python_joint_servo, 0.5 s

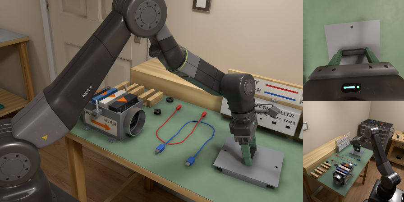R joints 29 54 68 -22 48 68, 575 -419 38, 4 -33 -94, -99 -11 0, 72. Torso joints 387. Base. Camera -202 -552 588, 74 48 -47, 56 -82 4
arm.servo_j([0.498, 0.934, 1.195, -0.377, 0.845, 1.186])
arm.gripper.move(0.072)
torso.move(0.387)
base.move(0.000, 0.000, 0.000)

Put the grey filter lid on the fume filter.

arm.servo_j([0.498, 0.922, 1.191, -0.371, 0.861, 1.178])
arm.gripper.move(0.060)
